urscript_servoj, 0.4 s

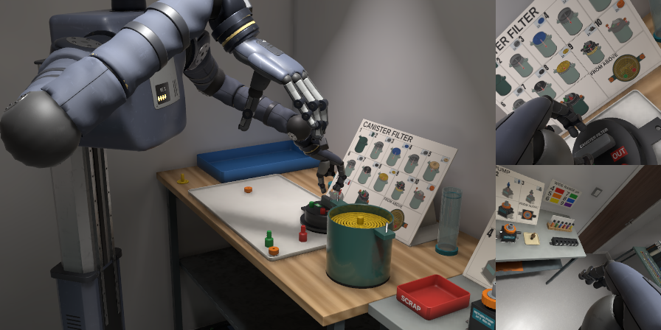R joints 75 68 -43 129 -105 99 -128, 448 -278 1361, 0 0 -100, 100 0 0, 96, tips 15 -12 123, 21 106 124, 4 106 125, -13 107 122, -28 104 102. L joints -27 63 1 104 20 -55 76, 388 533 971, 0 0 -100, -71 -70 0, 30, tips 15 -24 124, 24 -69 125, 7 -69 125, -10 -40 66, -22 -39 60. Torso joints 923. Base. Camera 667 -1116 1578, -29 91 -31, 95 31 -1
servoj([1.3058, 1.1814, -0.7479, 2.2535, -1.8398, 1.7234, -2.2253]) # right
rq_move(0) # right
set_thumb([0.015, -0.012, 0.123]) # right
set_index([0.021, 0.106, 0.124]) # right
set_middle([0.004, 0.106, 0.125]) # right
set_ring([-0.013, 0.107, 0.122]) # right
set_little([-0.028, 0.104, 0.102]) # right
servoj([-0.4794, 1.1012, 0.0104, 1.8165, 0.3416, -0.9547, 1.3295]) # left
rq_move(176) # left
set_thumb([0.015, -0.024, 0.124]) # left
set_index([0.024, -0.069, 0.125]) # left
set_middle([0.007, -0.069, 0.125]) # left
set_ring([-0.010, -0.040, 0.066]) # left
set_little([-0.022, -0.039, 0.060]) # left
set_torso([0.923])
set_base([0.000, 0.000, 0.0000])

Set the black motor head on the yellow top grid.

servoj([-0.4104, 1.0315, -0.0610, 1.7409, 0.2789, -0.9244, 1.3122]) # left
rq_move(181) # left
set_thumb([0.015, -0.026, 0.124]) # left
set_index([0.024, -0.068, 0.125]) # left
set_middle([0.007, -0.067, 0.125]) # left
set_base([0.000, 0.000, 0.0001])
